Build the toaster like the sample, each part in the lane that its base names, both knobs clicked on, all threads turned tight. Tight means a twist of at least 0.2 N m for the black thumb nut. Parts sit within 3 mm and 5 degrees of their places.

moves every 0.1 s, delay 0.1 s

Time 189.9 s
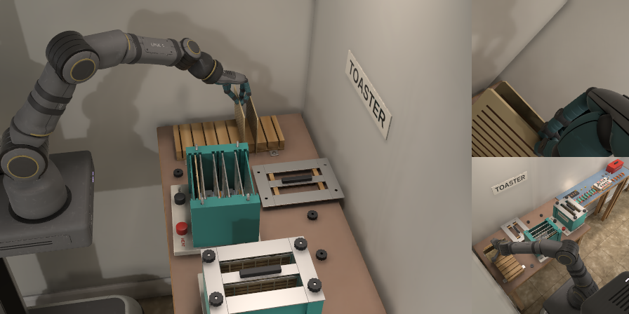C541 R504716561519598504596481520000t513534603i518542605m503543605e418649498

R500437498e491493490
R499428493e489492489
R498427485500501500500e486491489
R495437469
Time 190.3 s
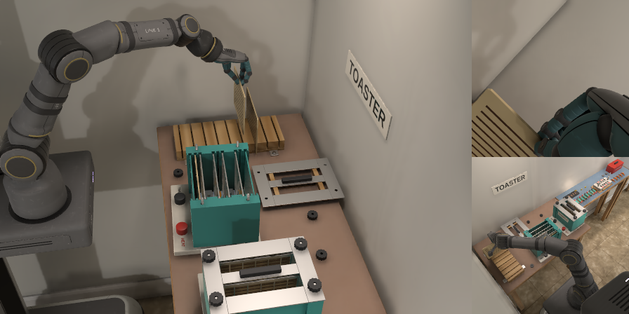C541 R504695560519598504596481520000t513534603i518542605m503543605e415646494

R493449452
R490466437500501500500
R489479429
R489489425500502500500
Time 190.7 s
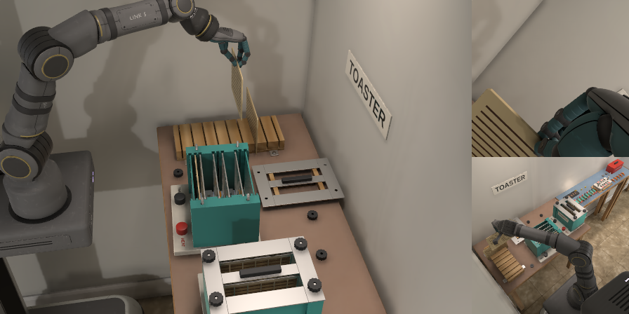C541 R502679544519598504596481519000t513534603i518542605m503543605e402641488

R489492424
R489493424
R488492424500501501500
R489492424500501500500
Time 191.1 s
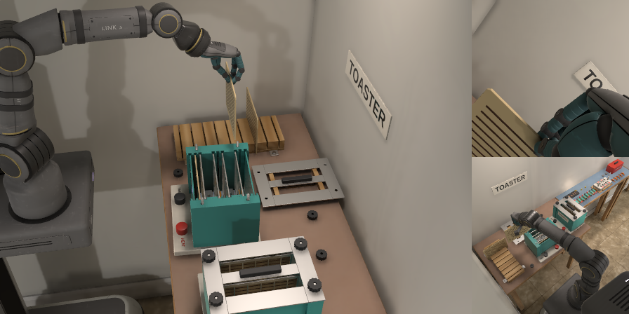C541 R499676518519598504597481517000t513534603i518542605m503543605e388638489

R489494425500502500500
R490502429
R490512437
R493522456
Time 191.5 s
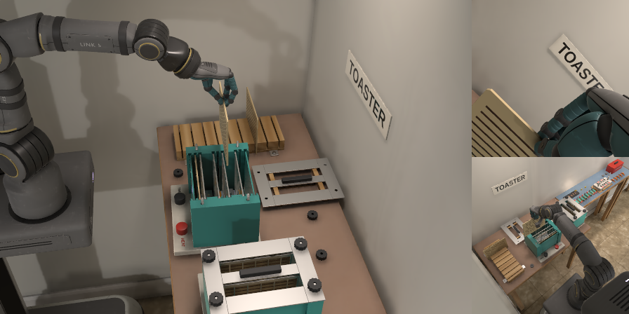C541 R496675494519598504597480515000t513534603i518542605m503543605e384638489

R496525476
R499520491
hold
hold
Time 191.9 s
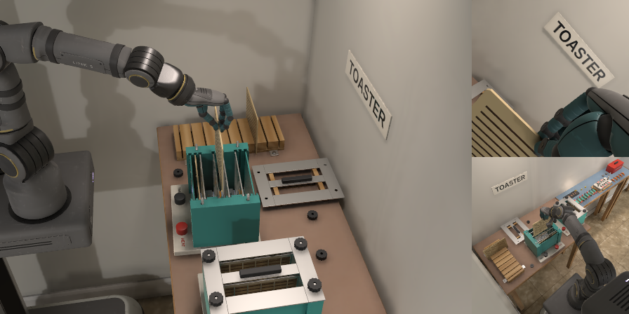C541 R495683485519598504597481515000t512534603i518542605m503543605e384638488

hold
hold
hold
hold
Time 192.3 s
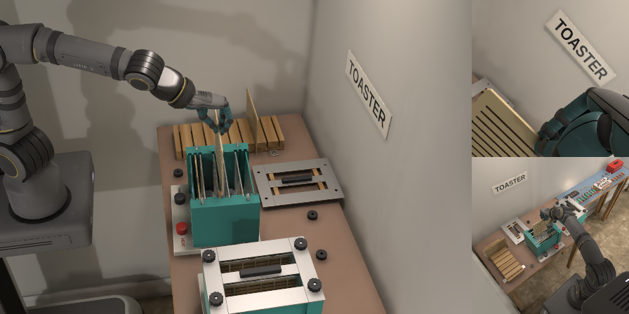C541 R495683485519598503597481515000t512534603i518542605m503543605e384638488

R501500501
hold
hold
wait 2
R502499502498500500500
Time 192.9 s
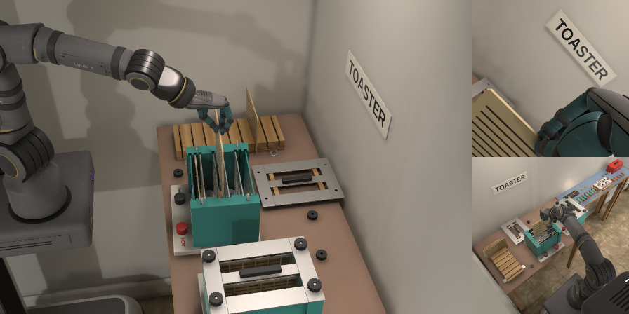C541 R495683485519598503597481515000t512534603i518542605m503543605e384638488

R503499504497501499500
R503500504497501499500
R502503503
R501505500
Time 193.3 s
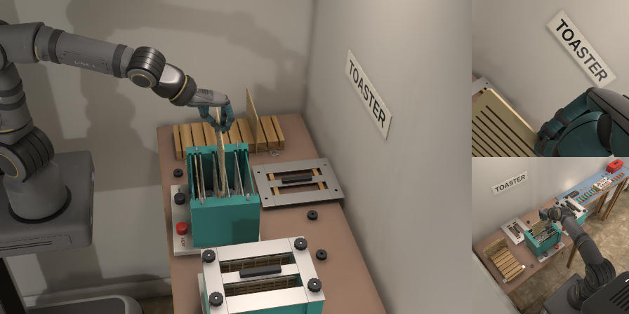C541 R495683486520598500597480515000t512534603i518542605m503543605e384638489

R501507500
R500506501
R500505503
R500503502501500500500
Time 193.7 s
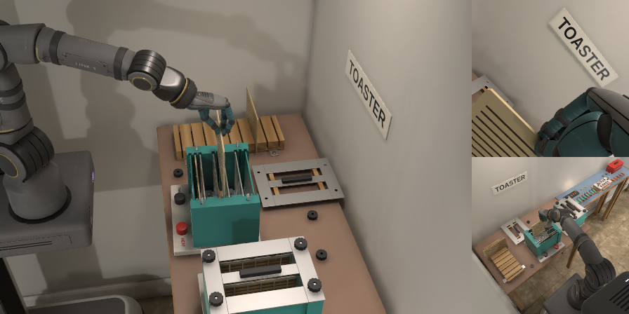C541 R495686487520598500597480515000t512534603i518542605m503543605e384638489

R501504499502500500500
R501505495504500500500
R501505493505500500500
R501504494
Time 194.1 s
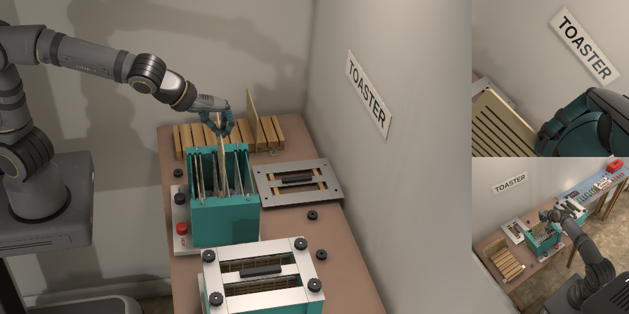C541 R496687486520598504597480514000t512534603i518542605m503543605e384638488

hold
hold
hold
R500511500
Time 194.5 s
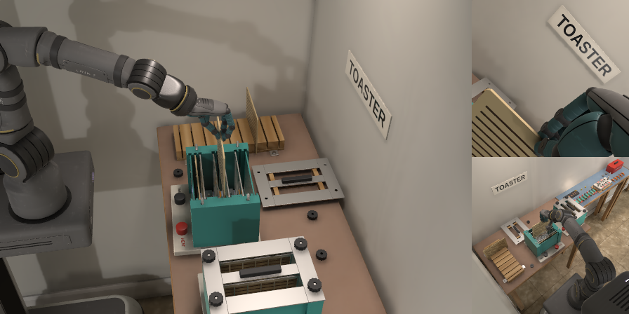C541 R496688485520598505597479514000t512534603i518542605m503543605e385638488

R500524499
R501540499
R501549499
R500553500
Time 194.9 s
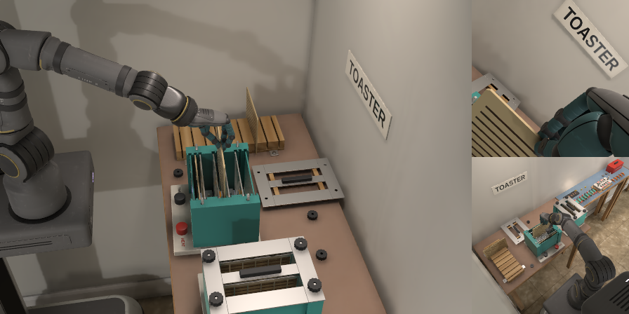C541 R496699485520598505597479514000t512534603i518542605m503543605e387638487

R500552500
R500542500
R500530499
R500517499
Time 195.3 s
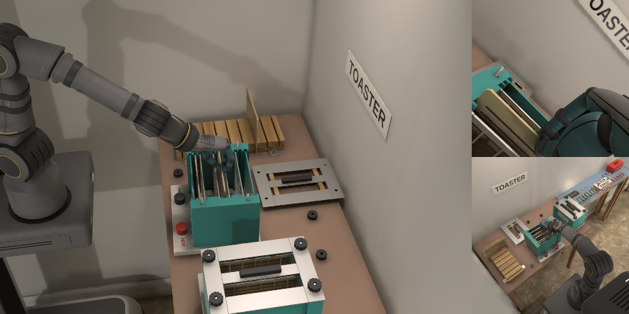C541 R496714485520598505597479514000t512534603i518542605m503543605e392639485

R500507500500500501500
hold
Ri496469479
hold
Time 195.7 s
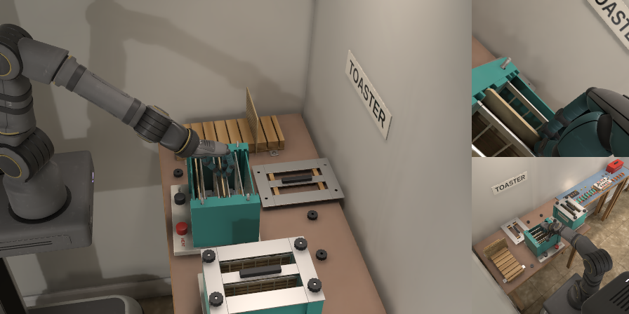C541 R496715485519598505597480514000t512534603i518542605m503543605e393639484

hold
Rt503522489i498483491m501492496
Rt500501500i499500500m500499500
R500500500t500499500i500501500m500501500
R500497500t500498500i500501500m499502500
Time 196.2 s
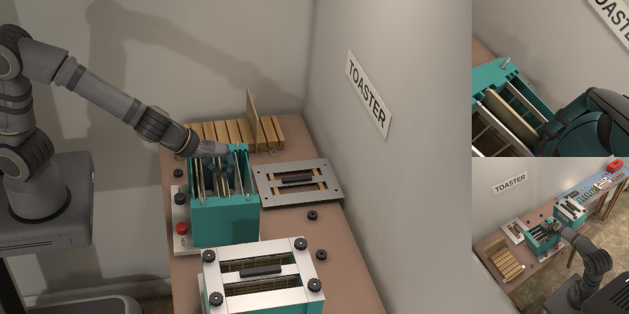C541 R496715485519598505597480514000t512533604i517544606m504544605e392639484

R501488501t500498500i500502500m500502500
R502476505t500497500i500503500m500502500
R506466520500499500500t500492500i500509499m500508499
R510467537m500507500
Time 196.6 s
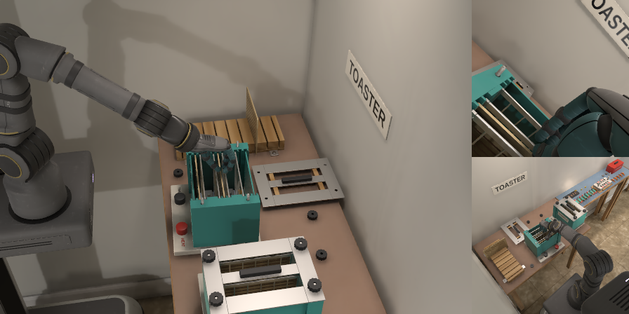C541 R496709487519598505597480514005t512530603i518547606m503548605e390638485

R515479555499499500500t500495501i500506500
R518494566499499500500t500499501
R519504571
R520508573500499500500
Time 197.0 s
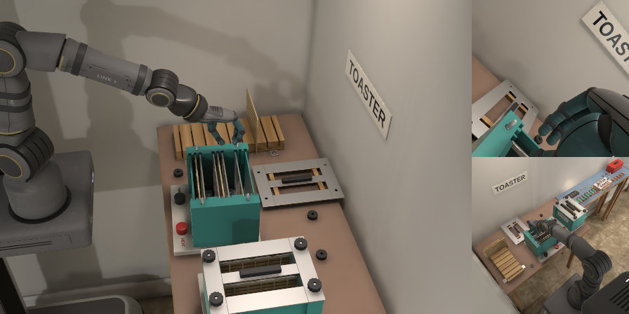C541 R500705507518598504597481516016t512525604i518554606m503553605e394639486

R520509573
R520509573500499500500
R520509572500499499500
R519509572500498499500
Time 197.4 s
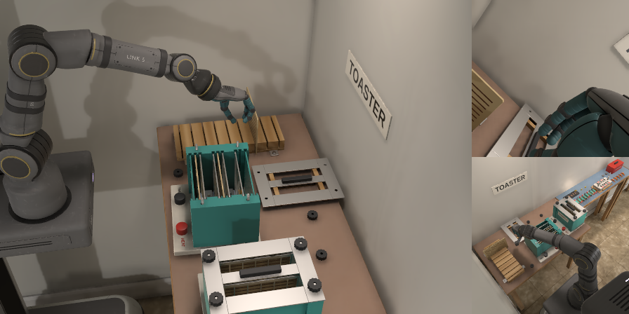C541 R506708533518598504597482517016t512525605i518553606m503553605e406642490

R519509572
R518510570e540526528
R516515558500499500500
R512521544
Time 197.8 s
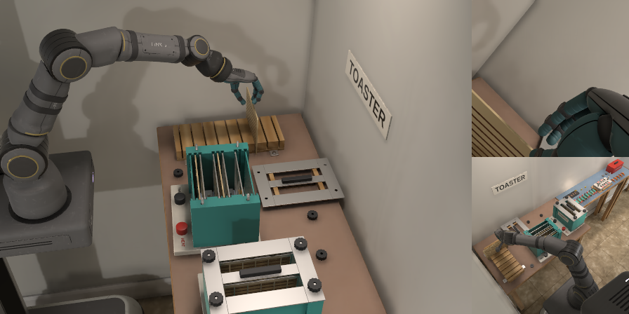C541 R511711557518598504596482519016t512525605i518553606m503553605e419650499

R507524525
R503523511
R501516502
hold
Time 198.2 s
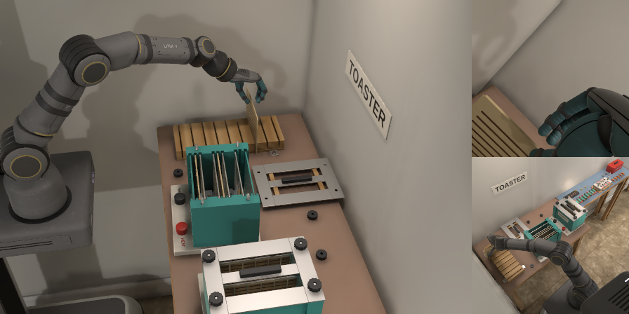C541 R513719563518598504596482519016t512525605i518553606m503553605e423655504

hold
hold
hold
hold
hold
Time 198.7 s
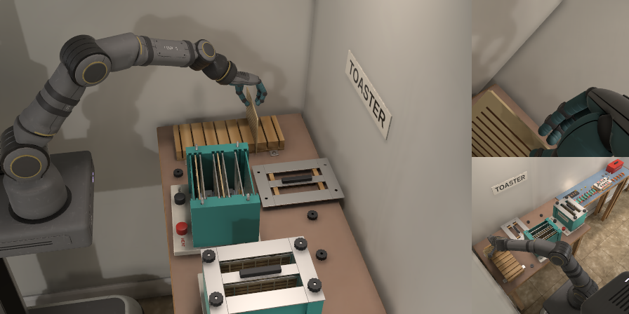C541 R513720563518598504596481519016t512525605i518553606m503553605e423655504

R500499498
hold
hold
hold
R499501499t500503500i500496500m500497500
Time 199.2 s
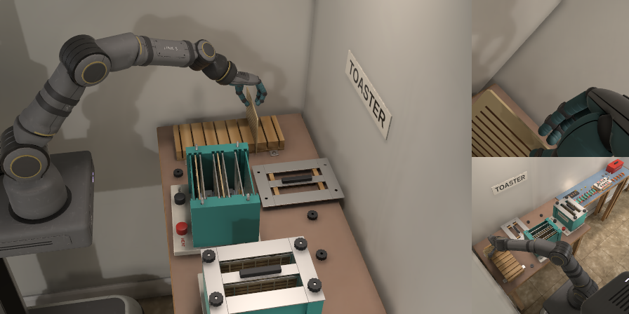C541 R513720563518598504596481519016t512525605i518553606m503553605e423654504

R499502499499500499500t500506500i500494500m500495500
Ri500494500m500495500
Rt500505500i500494500m500495500
Rt500505500i500494500m500495500
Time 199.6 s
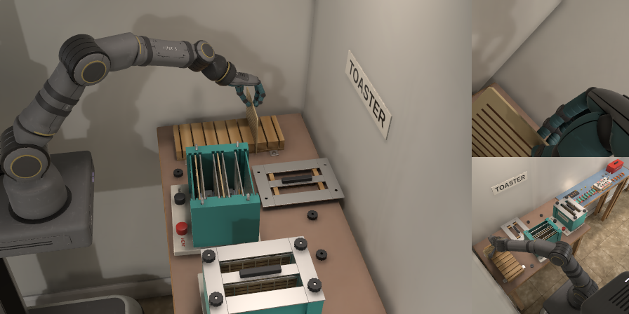C541 R512720563519598503596481519004t513531605i518547606m503548605e423654504

Rt500505500i500494500m500495500
Rt500503500i500496499m500497500
Rt502518492i499487494m500495497
R500500500t505534479i498477487m501489493
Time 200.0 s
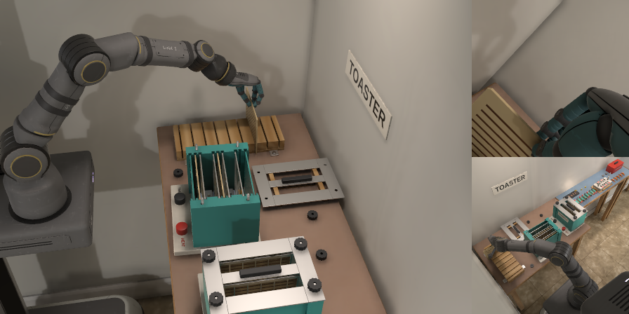C541 R512720563519598503596481519000t512533605i518544606m503545606e423654504

Rt508543466i496470479m501485489
R500497500t508541468i496470479m501485490
R500495499t508541469i496468479m500484490
R500493499
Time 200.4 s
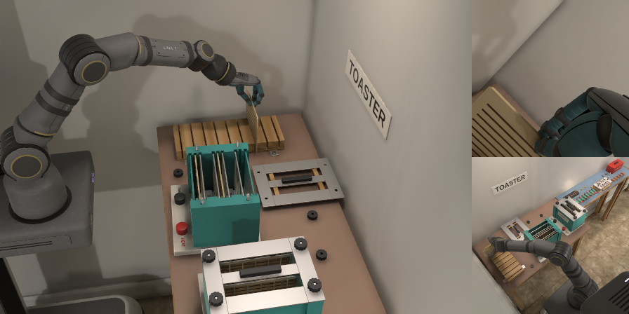C541 R512720563519598503596481519000t513536604i518544606m504545605e423654504

R500490499
R500480499
R500466498
R500448496
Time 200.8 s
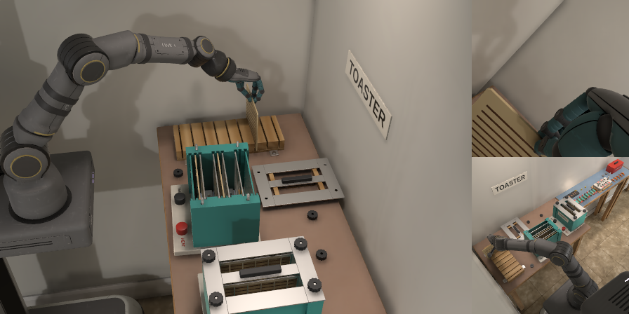C541 R512714563519598503596481519000t513535604i518544606m503544605e422653503

R499435491
R498432477
R496437461500501501500
R495451443
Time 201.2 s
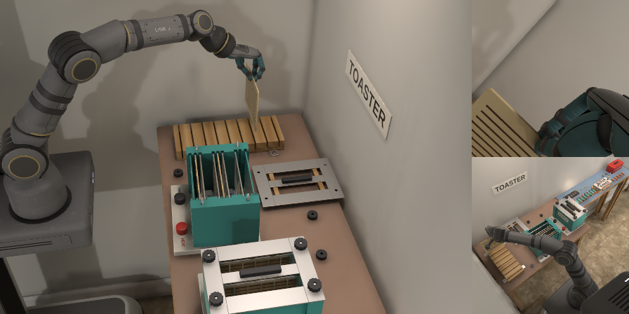C541 R512693557519598503596481519000t513535604i518544606m503545605e418649498

R494464432
R493475425500501500500
R493480422500502500500
R493482421
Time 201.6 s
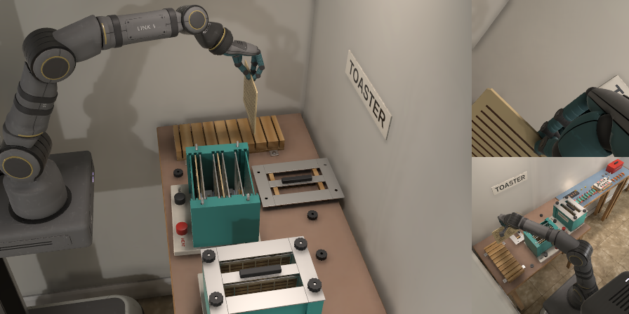C541 R511683533519598503596481518000t513535604i518544606m503545605e407643489

R493483421500502500500
R493483421
R493484422500502500500
R494491425
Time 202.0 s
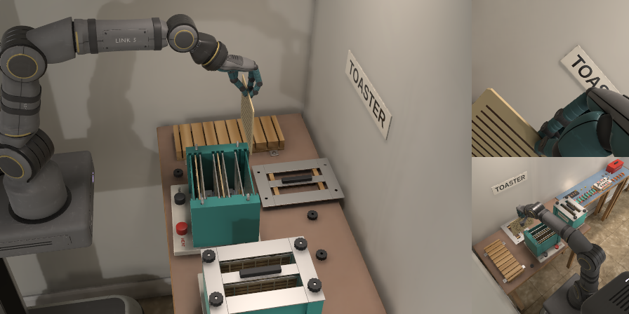C541 R509677506519598503597481516000t513535604i518544606m503545605e398640485

R494501432
R496515451
R498523472
R499520489
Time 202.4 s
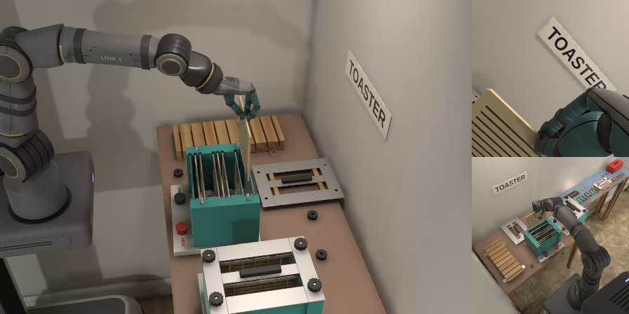C541 R508680488519598503597481515000t513535604i518544606m503545605e396639483

R500511497
R500503499499501500500
Rt508540469i496468477
hold
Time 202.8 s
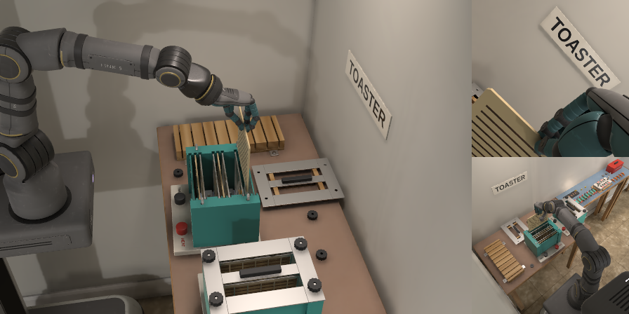C541 R508683487519598502597481515000t513535604i518544606m503545605e396639483

hold
R501500502500500499500
R501500504499500498500
R501502504499500497500
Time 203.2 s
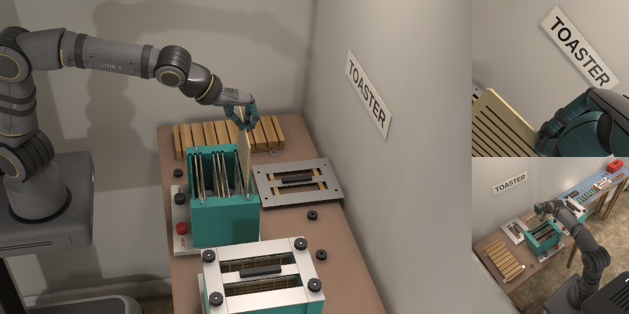C541 R508683488520598502597480515000t513535604i518543606m503544605e396639483

R501503502
R500506500
R500507500
R500506502
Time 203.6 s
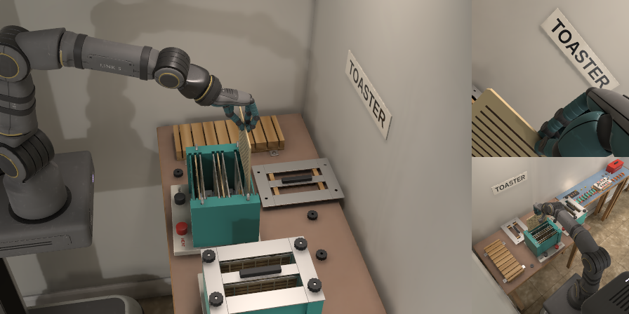C541 R508684488522598501596478515000t513535604i518543606m503544605e395639484

R500504503
R501503502501500501500
R501504498502500501500
R501505495504500501500
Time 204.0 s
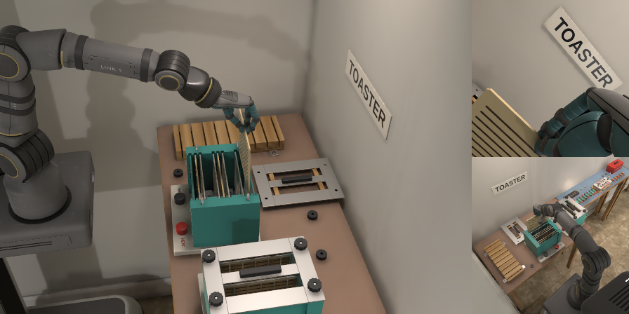C541 R508686489521598502597479514000t513535604i518543606m503544605e395639484

R501505493504500500500
hold
R500502497502500500500
R500500499
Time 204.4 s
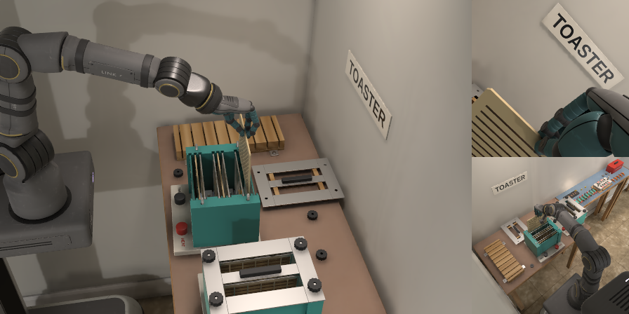C541 R508687487521598506597478514000t513535604i518543606m503544605e396639483

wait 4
R500500500
R500501501
hold
hold
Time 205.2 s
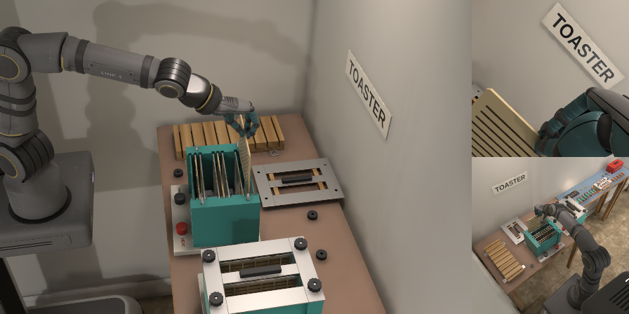C541 R508688488521598506597478514000t513535604i518543606m503544605e396639483

hold
hold
R501511499
R501524499
R500540499
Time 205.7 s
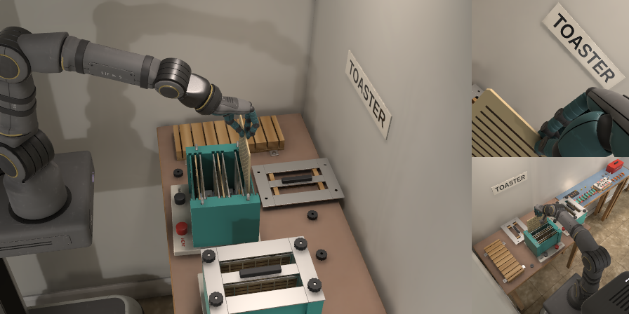C541 R508689488521598506597478514000t513535604i518543606m503544605e396640483

R500549500
R500553500
R500552500
R500542499
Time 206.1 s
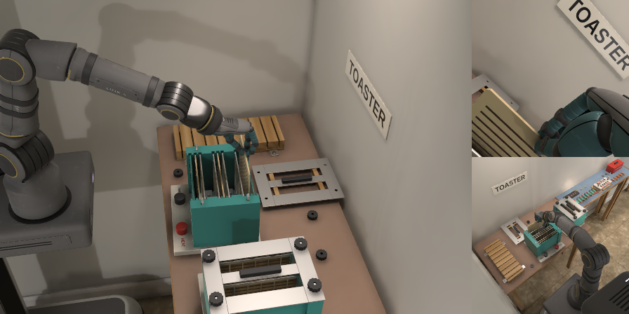C541 R508705488521598506597478514000t513535604i518543606m503544605e400641481

R500530499e510504488
R500516499e506502491
hold
hold
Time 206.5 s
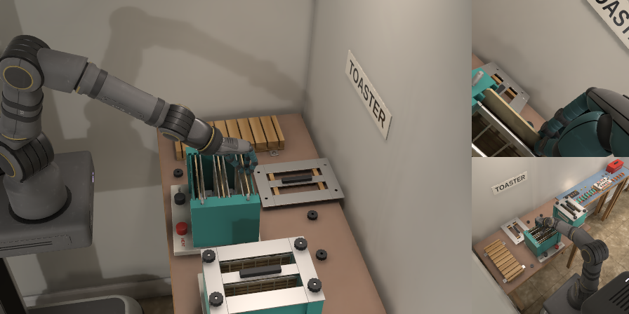C541 R508715488521598506597478514000t513536604i518544606m503545605e403641478

Rt508539471i496467477
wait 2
Rt503523489i498482491m501491496
R500500500t499500500i500499500m500499500
Rt500499500i500501500m500501500
R499498500t500498500i500501500m499501500
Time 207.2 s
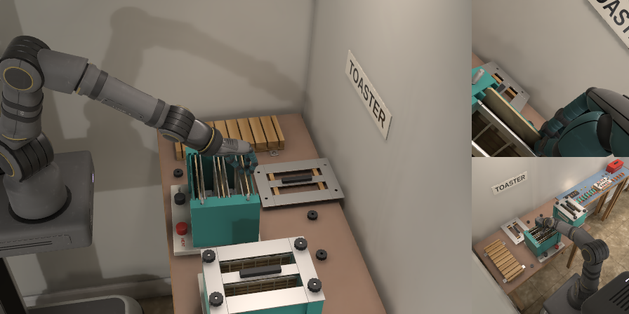C541 R508715488521598506597478514000t513535604i518546606m504546606e403641478

R495491500500500501500t500497500i500501499m500502499
R488483499500500502500t500497500i500503499m500502499
R471478496499500505500t500490500i500512499m500508499
R453478492498500507500t500488500i500515496m500512499
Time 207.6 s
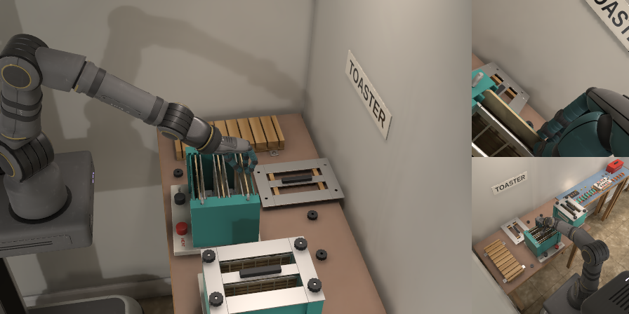C541 R506712487520598506597479514005t513532604i518550607m503550606e399640480

R439479490498499510500t500490501i500511498m500509500
R435481489498499511500i500504500m500504501
R435482489498499511500i500498501m500499500
R438483490498500510500
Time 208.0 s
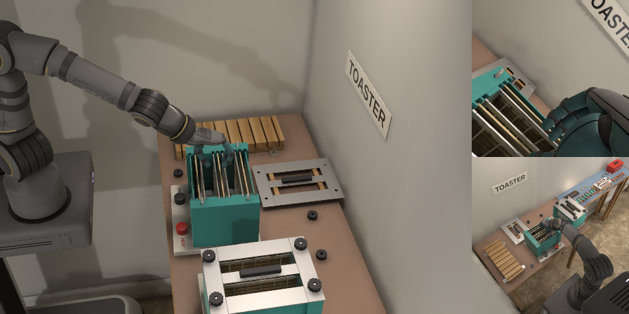C541 R487705483510599503598490515026t512521605i518560605m503559606e382639492

R449486492498500509500
R462490494498500507500
R479494496499499505500
hold
